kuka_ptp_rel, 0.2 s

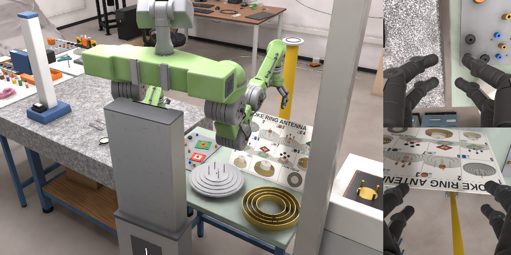R joints 2 26 84 7 111 158 19, 591 -213 344, 0 0 -100, 0 100 0, 100, tips 18 -58 146, 18 58 147, -18 58 147, -18 -58 147. L joints 18 -27 81 54 54 -140 115, 443 319 146, -1 0 -100, -18 -98 0, 30, tips 18 27 147, 18 -20 147, -18 -20 147, -18 20 147. Torso joints 827. Base. Camera -971 -641 1139, 76 41 -50, 47 -88 -2

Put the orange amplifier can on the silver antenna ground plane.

R: PTP_REL {A1 0.01, A2 0.06, A3 0.00, A4 -0.06, A5 0.00, A6 0.00, A7 0.00}
R: GRIP(100.4)
L: PTP_REL {A1 -1.51, A2 1.97, A3 -2.18, A4 -0.75, A5 -1.38, A6 1.78, A7 -1.03}
L: GRIP(13.6)
L: SET_thumb({thumb_x 0.0, thumb_y -5.8, thumb_z -3.5})
L: SET_index({index_x 0.0, index_y 15.7, index_z -6.5})
L: SET_middle({middle_x 0.0, middle_y 15.7, middle_z -6.5})
L: SET_ring({ring_x 0.0, ring_y -15.7, ring_z -6.5})
